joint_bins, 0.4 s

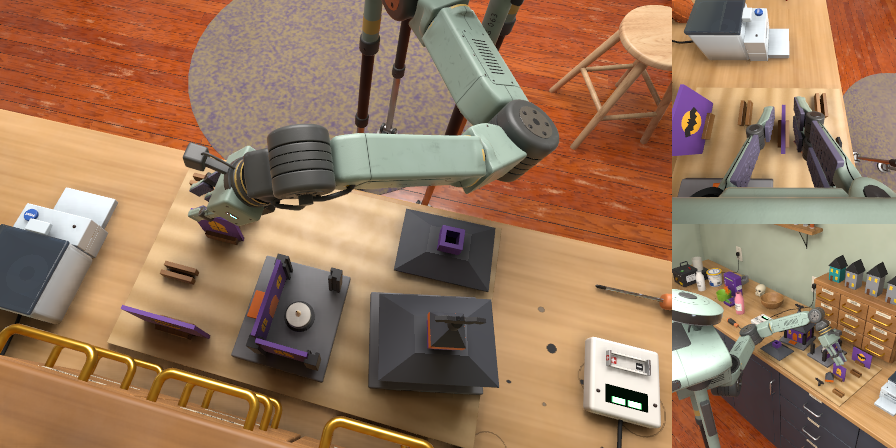R joints -55 86 66 98 68 77 30, 769 -81 132, 18 -66 -73, -96 -27 0, 24. Torso joints 613. Base. Camera 920 242 713, -35 -21 -91, -51 86 -1

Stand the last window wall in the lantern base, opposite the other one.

127 125 130 130 130 126 129 51 128 128 128 128
